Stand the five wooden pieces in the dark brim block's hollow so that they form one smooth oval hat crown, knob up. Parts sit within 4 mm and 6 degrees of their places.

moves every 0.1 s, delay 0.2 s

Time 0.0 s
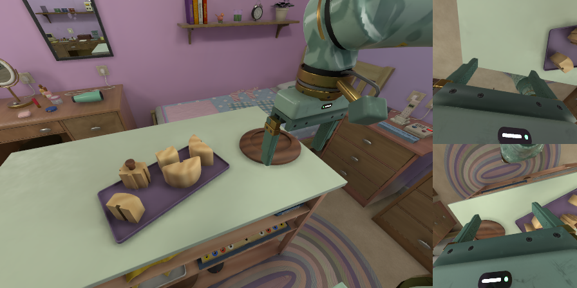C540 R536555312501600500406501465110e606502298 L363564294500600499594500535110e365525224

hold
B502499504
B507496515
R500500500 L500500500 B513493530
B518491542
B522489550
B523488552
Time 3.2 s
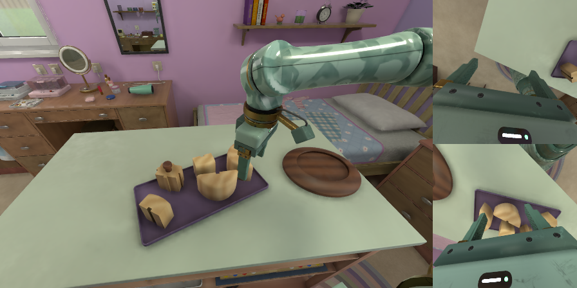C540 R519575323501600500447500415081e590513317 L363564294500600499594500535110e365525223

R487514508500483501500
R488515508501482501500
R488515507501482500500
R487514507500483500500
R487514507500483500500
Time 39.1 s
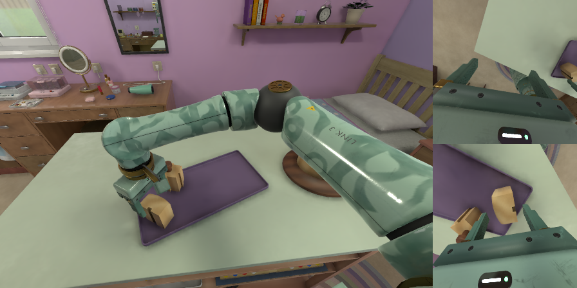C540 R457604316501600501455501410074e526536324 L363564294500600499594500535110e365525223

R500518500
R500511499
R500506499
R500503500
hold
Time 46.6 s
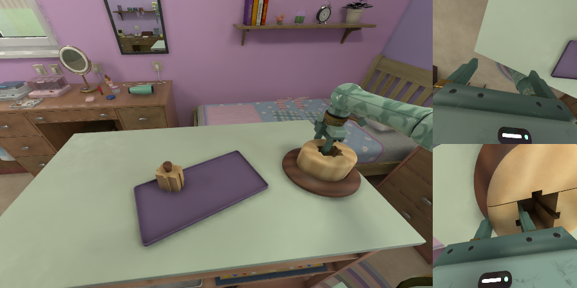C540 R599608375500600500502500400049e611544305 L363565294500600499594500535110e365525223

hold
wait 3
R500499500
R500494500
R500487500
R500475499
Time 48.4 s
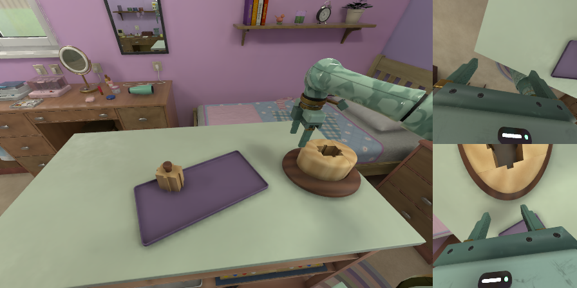C540 R565590368501600500503500400066e607539310 L363565294500600499594500535110e365525224

R448498488500499500500
R447499487
R448499488
R448499488500499501500
R447499488
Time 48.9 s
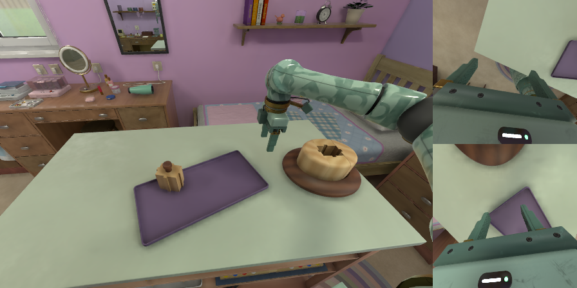C540 R537589361501600500504500400066e594537319 L363564294500600499594500535110e365525223

R447499488500499500500
R448499488500499500500
R448499488
R448499488
R448500488500499500500
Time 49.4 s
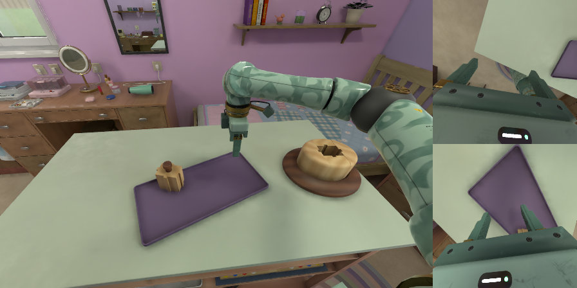C540 R508589355501600500505500400066e574536327 L363564294500600499594500535110e365525223

R448500488
R448499487500499501500
R448499487
R450499488
R452499489
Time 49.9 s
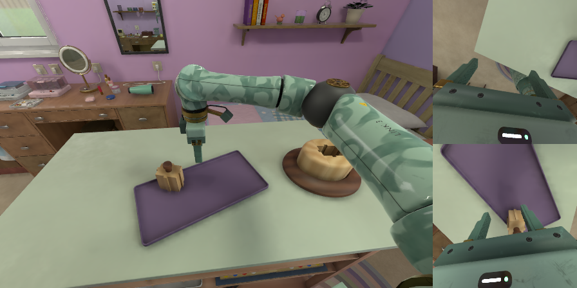C540 R480589349501600500506500400066e548535329 L363564294500600499594500535110e365525223

R461499491
R471500493
R483500496
R490500498
hold
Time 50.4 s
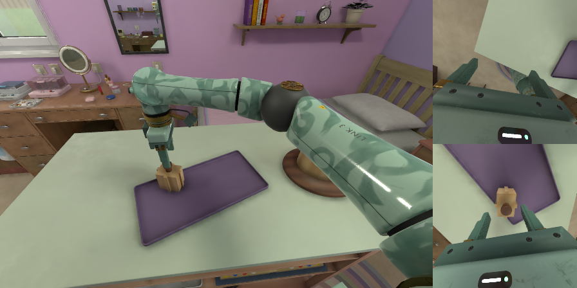C540 R461589345501600500507500400066e530535325 L363565294500600499594500535110e366525223

R499499500
hold
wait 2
R500509499
R500518499501499500500
R501524499
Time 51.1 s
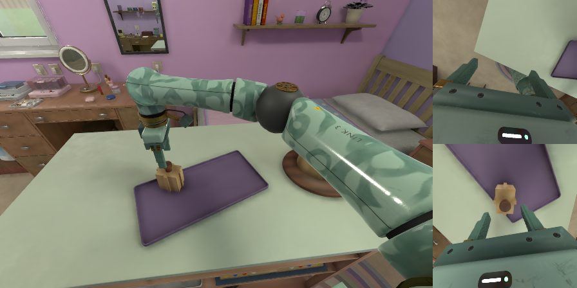C540 R460589345500600500507500400066e528536325 L363565294500600499594500535110e365525223

R501524500
R501518500
R500510499
R500504499
hold
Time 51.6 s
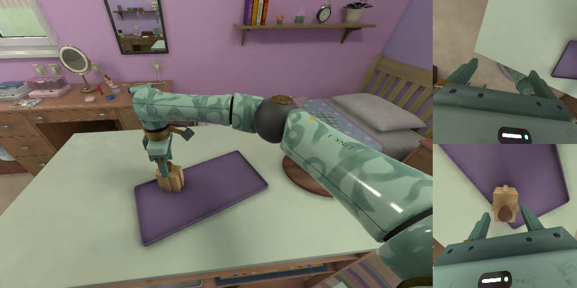C540 R460600345501600501508501400066e528542324 L363565294500600499594500535110e365525223

hold
hold
R500499500500500500460
R500499500500500500460
R500499500500500500460
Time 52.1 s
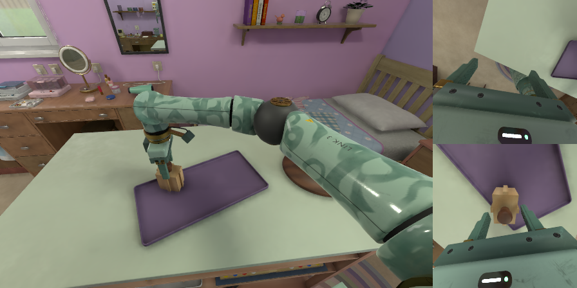C540 R460601345501600501507501400050e528542324 L363565294500600499594500535110e365525223

R501499499500500500490
R501499499500500500490
R500499500500501500490
R500499500
hold
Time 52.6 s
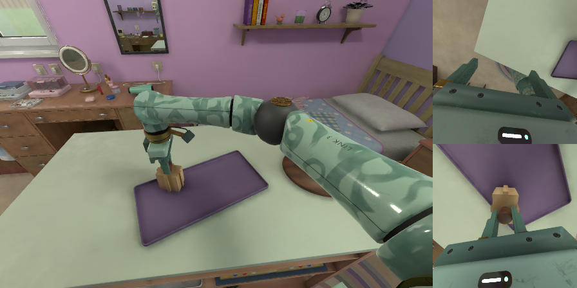C540 R460601345501600501507501400027e528542324 L363564294500600499594500535110e365525223

R501495499
R501488499
R501477500
R502464500
R511457501
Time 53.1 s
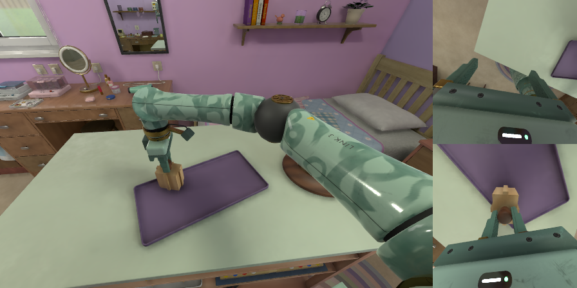C540 R460596345501600501507501400027e529539325 L363565294500600499594500535110e365525223

R524457503500499500500
R537463505
R546471506500498499500
R552479506500498499500
R554484506499497500500
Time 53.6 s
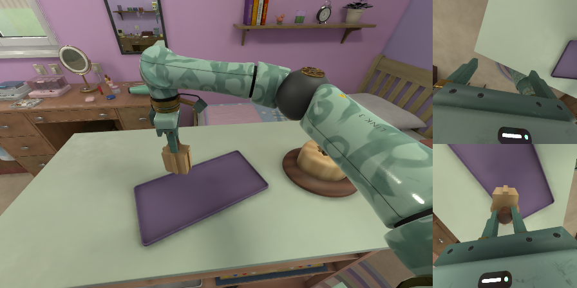C540 R474576347501600501508501400027e543528328 L363565294500600499594500535110e365525223

R555488506499497500500
R555491507500497499500
R556493507500497499500
R556494506
R556496506500497500500
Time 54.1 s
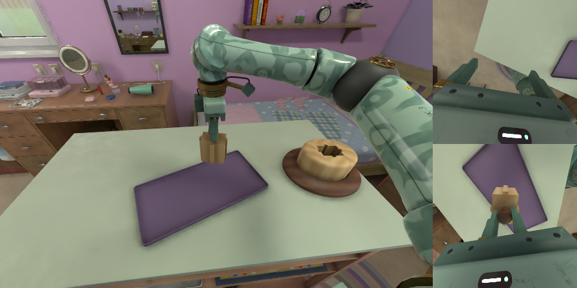C540 R503570350501600501514501401027e570525327 L363565294500600499594500535110e365525223

R557497507500497500500
R556498507499497499500
R556499507499497499500
R556500507500497499500
R556500506500497500500
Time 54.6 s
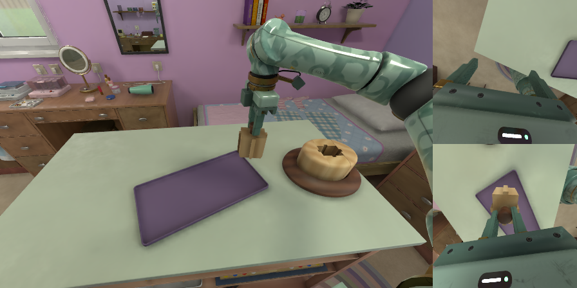C540 R532569354501600500519500402027e593528319 L363564294500600499594500535110e365525223

R556499506500497500500
R556499506500497499500
R555499506500497499500
R555499507
R555499507500498500500
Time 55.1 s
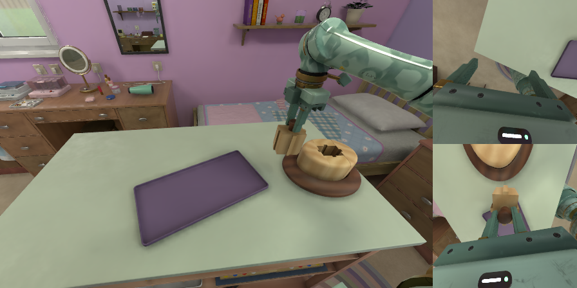C540 R562569357501600500524500403027e610531307 L363564294500600499594500535110e365525223

R554499506500497500500
R554499506
R553500506500499499500
R544501505
R531503503
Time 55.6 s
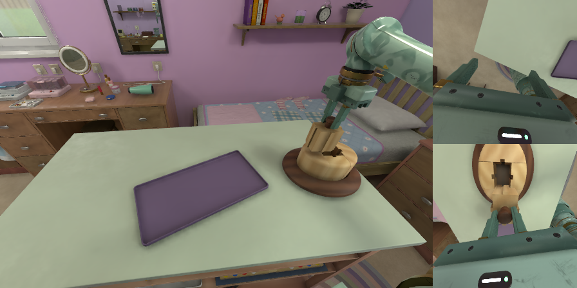C540 R591569360501600499528499404027e618534297 L363564294500600499594500535110e365525223

R517505502
R506506501
R501505500
hold
hold
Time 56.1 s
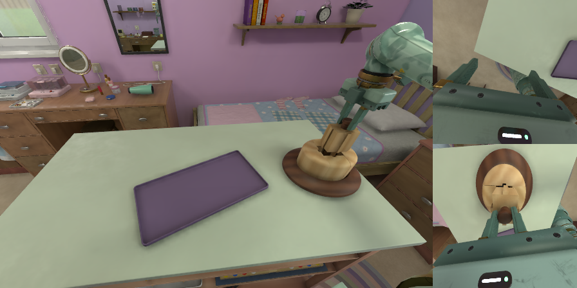C540 R600572362501600499528499404027e619535295 L363564294500600499594500535110e365525223

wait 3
R499504500
R499509501
R499511501
R500512501
R500514500
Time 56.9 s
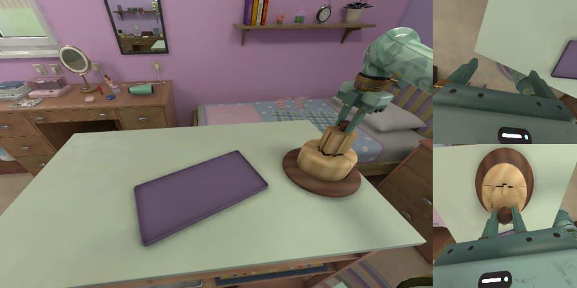C540 R599574362501600499528499404027e619535295 L363564294500600499594500535110e365525223

R500517499
R500522499501499501500
R500526499
R500526500
R500523500
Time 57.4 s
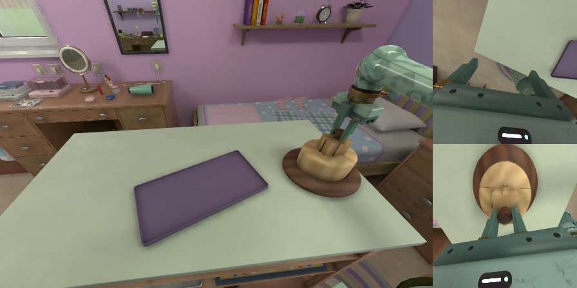C540 R599585362501600500529500404027e621538294 L363564294500600499594500535110e365525223

R500516499
R500511499
R500508499
R500506500
hold
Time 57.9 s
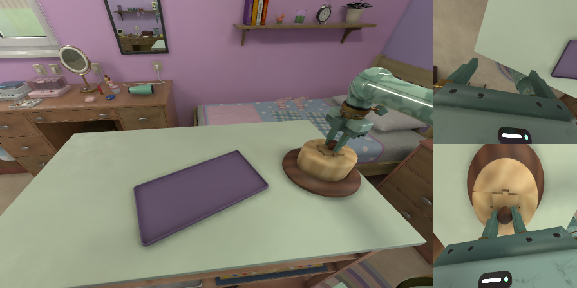C540 R599595362500600500529500404027e621539293 L363564294500600499594500535110e365525223

hold
R499501500501500500540
R500501500500500500540
R500501500500500500540
R500499499500500500538
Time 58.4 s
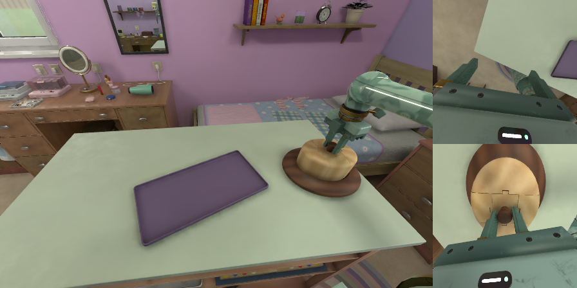C540 R599596362500600500529500404062e621539294 L363564294500600499594500535110e365525224

R500499499
hold
hold
hold
R500498499
R500492499
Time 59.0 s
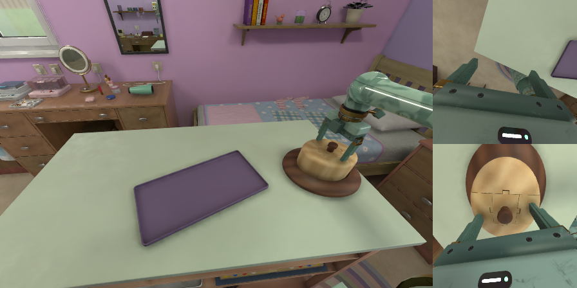C540 R599596362500600500529500404100e621539293 L363564294500600499594500535110e365525223

R500485500
R500474500
R500464499
R499456495
R496455491
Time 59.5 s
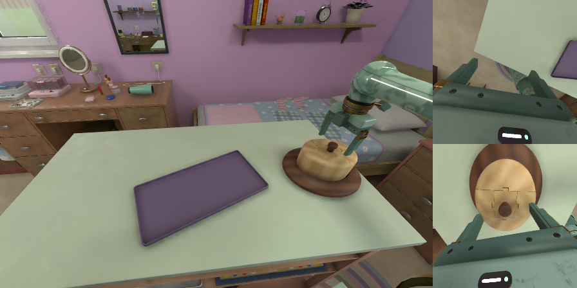C540 R599585362500600501529500404100e621538293 L363564294500600499594500535110e365525223

R494463484
R492475478
R493486481
R495494487
R497499493
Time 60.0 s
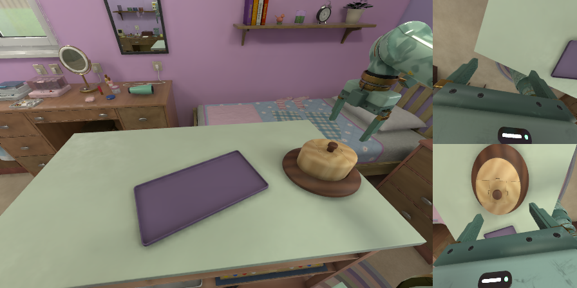C540 R596569354501600501529501404100e623535291 L363564294500600499594500535110e365525224

hold
hold
hold
hold
hold
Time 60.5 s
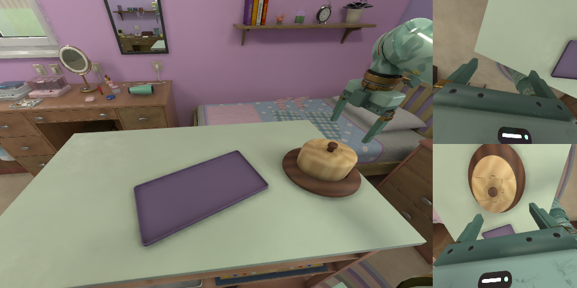C540 R595569353501600501529500404100e623535290 L363564294500600499594500535110e365525223

hold
hold
hold
hold
hold
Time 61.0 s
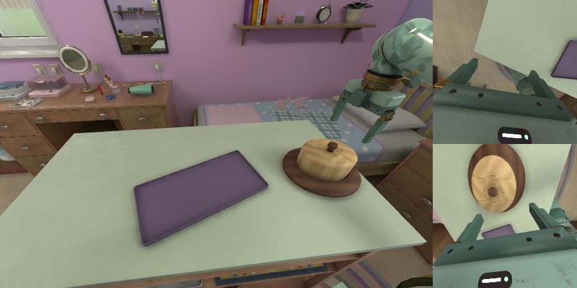C540 R595569353501600501529500404100e623535290 L363564294500600499594500535110e365525223

done
